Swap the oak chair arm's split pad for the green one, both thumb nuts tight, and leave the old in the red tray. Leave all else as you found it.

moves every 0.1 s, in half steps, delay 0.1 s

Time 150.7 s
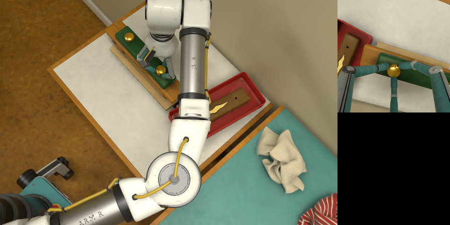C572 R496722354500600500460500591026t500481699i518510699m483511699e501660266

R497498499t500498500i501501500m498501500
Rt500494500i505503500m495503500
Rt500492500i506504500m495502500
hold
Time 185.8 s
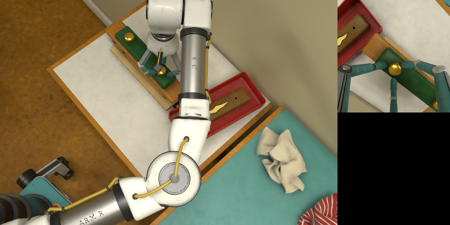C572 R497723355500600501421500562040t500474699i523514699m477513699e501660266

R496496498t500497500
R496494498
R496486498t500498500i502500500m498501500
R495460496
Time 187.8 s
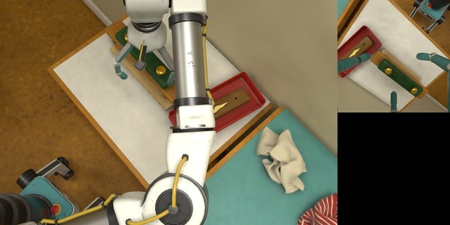C572 R489689339500600501421500562118t500434699i557532699m444533699e502640254

hold
hold
hold
hold
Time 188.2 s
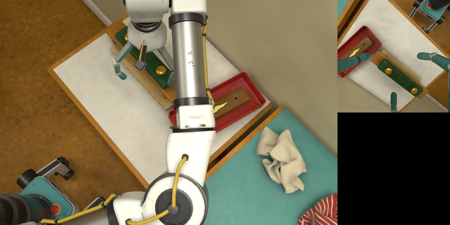C572 R489689339500600501421500562119t500433699i558533699m443533699e502640254

hold
hold
hold
hold
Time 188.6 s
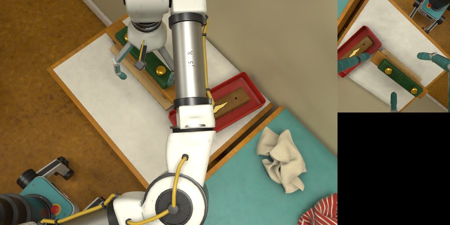C572 R489689339500600501421500562119t500433699i558533699m443533699e502640254

done
